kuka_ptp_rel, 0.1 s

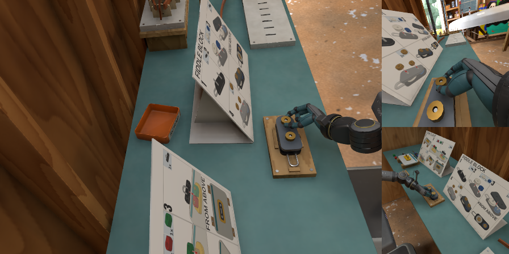R joints -97 70 -79 119 6 35 154, 488 47 59, 81 -20 -56, -24 -97 0, 9, tips 13 25 104, 13 56 105, 5 36 60. Torso joints 462. Base. Camera 675 615 724, 10 -65 -76, -99 -2 -12

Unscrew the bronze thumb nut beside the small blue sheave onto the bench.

PTP_REL {A1 -0.15, A2 -0.16, A3 -0.10, A4 0.49, A5 -0.10, A6 -0.78, A7 -0.26}
GRIP(0.0)
